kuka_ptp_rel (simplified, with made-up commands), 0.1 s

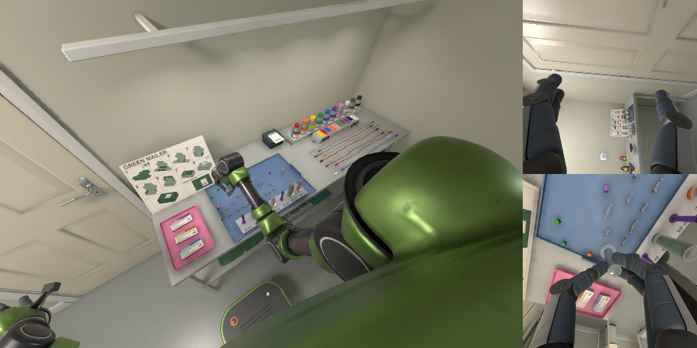R joints -4 14 102 17 -82 154, 583 -156 174, -4 -3 -100, -84 -55 5, 5, tips 0 -10 143, 12 11 146, -12 14 146. L joints 35 -12 143 0 -80 0, 467 483 388, 83 56 0, 0 0 -100, 126, tips 0 75 145, 12 -74 147, -12 -74 147. Torso joints 750. Base. Head -33 52. Camera 97 -41 899, 52 -34 -78, -55 -84 0

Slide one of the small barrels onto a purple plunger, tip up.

R: PTP_REL {A1 -0.10, A2 -2.99, A3 3.90, A4 -0.08, A5 -1.49, A6 0.15}
R: GRIP(0.0)
